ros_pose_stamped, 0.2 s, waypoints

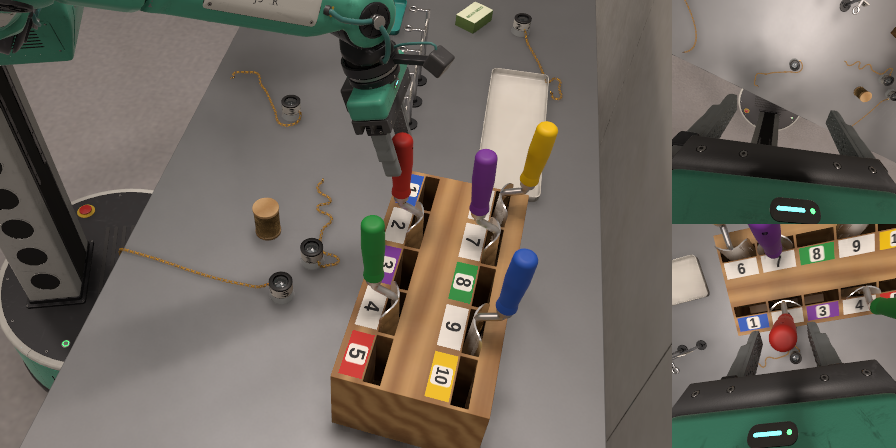R 612 -478 275, 27 -14 -95, -39 -92 2, 56. L 501 -30 409, 0 0 -100, 0 -100 0, 110. Camera 460 -1161 942, 7 65 -76, 99 -11 -1
right_pose: {position: {x: 0.6121, y: -0.4783, z: 0.2746}, orientation: {x: 0.969, y: -0.195, z: 0.146, w: 0.042}}
right_gripper: {position: 0.0557}
left_pose: {position: {x: 0.5007, y: -0.0303, z: 0.4087}, orientation: {x: -1.000, y: 0.000, z: 0.000, w: 0.001}}
left_gripper: {position: 0.1100}

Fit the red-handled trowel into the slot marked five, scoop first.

right_pose: {position: {x: 0.6185, y: -0.4822, z: 0.2524}, orientation: {x: 0.969, y: -0.195, z: 0.147, w: 0.042}}
left_pose: {position: {x: 0.5006, y: -0.0303, z: 0.4087}, orientation: {x: -1.000, y: 0.000, z: 0.000, w: 0.001}}
